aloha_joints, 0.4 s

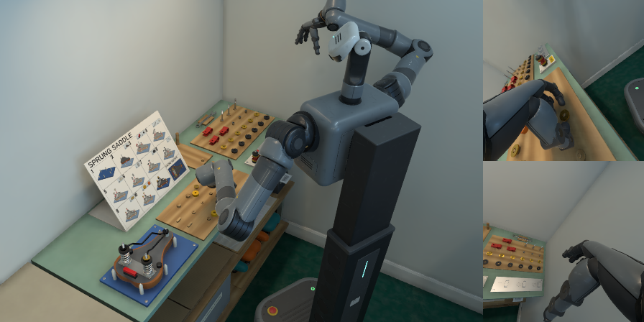R joints 61 87 -32 123 80 -85 53, 551 -254 501, 0 0 -100, 100 0 0, 96, tips 17 -13 122, 29 106 123, 6 107 125, -18 107 121. L joints -16 45 -18 117 60 -55 -44, 387 234 13, -1 -1 -100, -48 88 0, 19, tips 17 -21 107, 26 -71 109, 6 -44 75, -13 -40 66. Torso joints 759. Base. Camera -789 953 1287, 65 -44 -62, -54 -84 3
[-0.275, 0.777, -0.316, 2.038, 1.049, -0.961, -0.763, 0.20, 0.017, -0.021, 0.107, 0.026, -0.071, 0.109, 0.006, -0.044, 0.075, -0.013, -0.040, 0.066, 1.058, 1.514, -0.556, 2.153, 1.396, -1.477, 0.918, 1.00, 0.017, -0.013, 0.122, 0.029, 0.106, 0.123, 0.006, 0.107, 0.125, -0.018, 0.107, 0.121, 0.759, 0.000, 0.000, 0.000]

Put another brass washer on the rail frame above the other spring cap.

[-0.275, 0.777, -0.316, 2.039, 1.049, -0.961, -0.762, 0.12, 0.017, -0.026, 0.107, 0.025, -0.064, 0.109, 0.006, -0.044, 0.074, -0.013, -0.040, 0.066, 1.058, 1.514, -0.556, 2.153, 1.396, -1.477, 0.918, 1.00, 0.017, -0.013, 0.122, 0.029, 0.106, 0.124, 0.006, 0.107, 0.125, -0.018, 0.107, 0.121, 0.759, 0.000, 0.000, 0.000]
